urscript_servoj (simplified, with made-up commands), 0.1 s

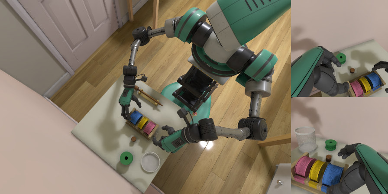R joints 54 51 -38 106 66 -51 40, 594 -127 1003, 13 57 -81, 97 11 23, 82, tips 16 -1 125, 24 95 125, 7 96 125, -10 41 61, -22 40 56. L joints 90 30 -47 83 -110 82 -123, 619 59 1158, -5 -55 -83, -100 -1 7, 28, tips 15 -15 124, 15 -73 125, 6 -44 74, -10 -40 65, -21 -39 59. Torso joints 229. Camera 738 100 1885, -26 -25 -93, -68 73 -1
right: servoj([0.9469, 0.8870, -0.6633, 1.8480, 1.1554, -0.8878, 0.6995])
right: rq_move(38)
right: set_thumb([0.016, -0.001, 0.125])
right: set_index([0.024, 0.095, 0.125])
right: set_middle([0.007, 0.096, 0.125])
right: set_ring([-0.010, 0.041, 0.061])
right: set_little([-0.022, 0.040, 0.056])
left: servoj([1.5726, 0.5215, -0.8267, 1.4434, -1.9141, 1.4331, -2.1402])
left: rq_move(179)
left: set_thumb([0.015, -0.015, 0.124])
left: set_index([0.015, -0.073, 0.125])
left: set_middle([0.006, -0.044, 0.074])
left: set_ring([-0.010, -0.040, 0.065])
left: set_little([-0.021, -0.039, 0.059])
set_torso([0.229])

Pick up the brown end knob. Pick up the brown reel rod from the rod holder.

right: servoj([0.8589, 1.0322, -0.5619, 1.9184, 1.3607, -0.8431, 0.6501])
right: rq_move(39)
right: set_thumb([0.015, -0.001, 0.125])
right: set_index([0.024, 0.096, 0.125])
right: set_ring([-0.010, 0.041, 0.064])
right: set_little([-0.021, 0.039, 0.058])
left: servoj([1.5993, 0.4600, -0.9073, 1.3934, -1.9740, 1.4182, -2.2537])
left: rq_move(184)
left: set_thumb([0.015, -0.018, 0.124])
left: set_index([0.015, -0.075, 0.125])
left: set_ring([-0.011, -0.040, 0.066])
left: set_little([-0.021, -0.039, 0.060])
